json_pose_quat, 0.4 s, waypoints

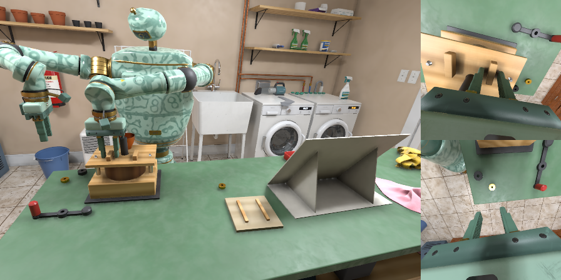R 426 -343 188, 0 0 -100, 98 20 0, 40. L 502 -123 150, 0 0 -100, 1 -100 0, 30. Base. Camera 1195 81 493, -90 18 -39, 17 98 6
{"right": {"position": [0.426, -0.343, 0.188], "rotation": [0.001, 0.634, 0.773, -0.001], "gripper": 0.040}, "left": {"position": [0.502, -0.123, 0.150], "rotation": [0.000, -1.000, -0.005, -0.002], "gripper": 0.030}, "base": [0.000, 0.000, 0.000]}

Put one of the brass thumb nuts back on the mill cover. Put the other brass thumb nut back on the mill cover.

{"right": {"position": [0.429, -0.329, 0.123], "rotation": [0.001, 0.633, 0.774, -0.001]}, "left": {"position": [0.503, -0.122, 0.171]}}
